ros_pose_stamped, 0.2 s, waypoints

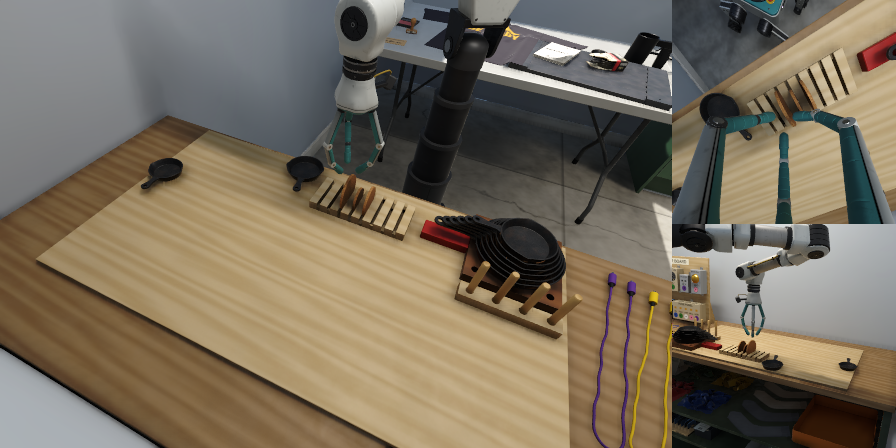R 333 -420 132, 0 0 -100, 100 -10 0, 32, tips 0 -22 200, 19 11 199, -19 11 200. Base. Camera 916 -596 596, -66 18 -73, 20 98 6
pose: {position: {x: 0.3328, y: -0.4203, z: 0.1316}, orientation: {x: -0.741, y: -0.672, z: 0.001, w: 0.001}}
gripper: {position: 0.0316}
thumb: {thumb_x: 0.0000, thumb_y: -0.0221, thumb_z: 0.1997}
index: {index_x: 0.0192, index_y: 0.0111, index_z: 0.1993}
middle: {middle_x: -0.0193, middle_y: 0.0111, middle_z: 0.1996}
base: {forward: 0.0000, left: 0.0000, turn_left: 0.000}

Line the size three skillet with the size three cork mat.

pose: {position: {x: 0.3322, y: -0.4198, z: 0.1194}, orientation: {x: -0.744, y: -0.669, z: 0.001, w: 0.001}}
gripper: {position: 0.0211}
thumb: {thumb_x: 0.0000, thumb_y: -0.0171, thumb_z: 0.1988}
index: {index_x: 0.0142, index_y: 0.0081, index_z: 0.1983}
middle: {middle_x: -0.0133, middle_y: 0.0081, middle_z: 0.1986}
base: {forward: 0.0001, left: -0.0001, turn_left: 0.000}
